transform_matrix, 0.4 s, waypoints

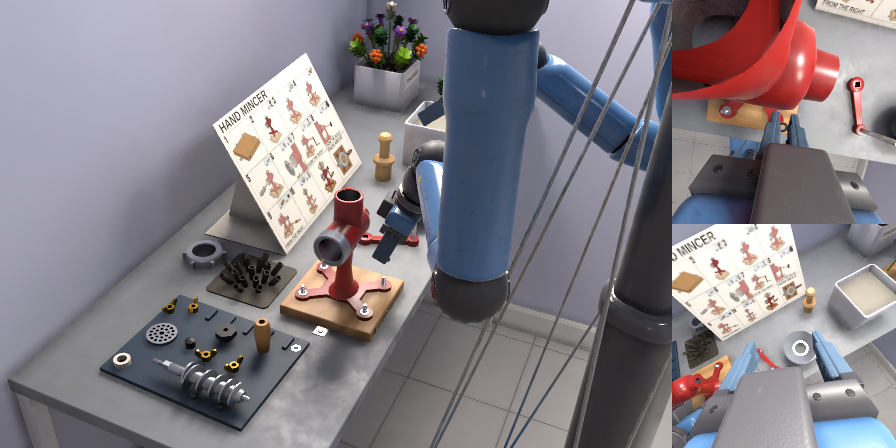R 413 -159 282, 73 0 -68, 0 -100 0, 78. L 338 73 98, 35 12 -93, 37 -93 2, 14. Base. Camera -384 931 901, 58 -59 -55, -71 -71 1
right matrix: 0.679 0.004 0.734 0.413 0.001 -1.000 0.004 -0.159 0.734 -0.003 -0.679 0.282; gripper: 0.078
left matrix: 0.861 0.371 0.348 0.338 0.350 -0.929 0.123 0.073 0.369 0.016 -0.929 0.098; gripper: 0.014
base: 0.000 0.000 0.000

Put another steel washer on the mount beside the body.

right matrix: 0.679 0.003 0.734 0.413 0.000 -1.000 0.004 -0.160 0.734 -0.003 -0.679 0.281
left matrix: 0.870 0.351 0.345 0.332 0.327 -0.936 0.128 0.081 0.368 0.001 -0.930 0.076; gripper: 0.000
